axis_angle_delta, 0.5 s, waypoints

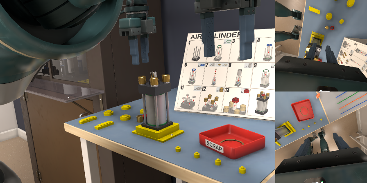R 361 -248 251, 1 0 -100, -23 -97 0, 78. L 466 98 211, 0 0 -100, 99 10 0, 32. Base. Camera -113 -530 310, 65 73 -22, 73 -68 -8

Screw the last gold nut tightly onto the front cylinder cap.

right position: 0.1 0.1 0.1
left position: 2.0 3.6 -3.0; rotation: 0.00 -0.01 1.00 60.5
base: -0.1 0.0 0.0
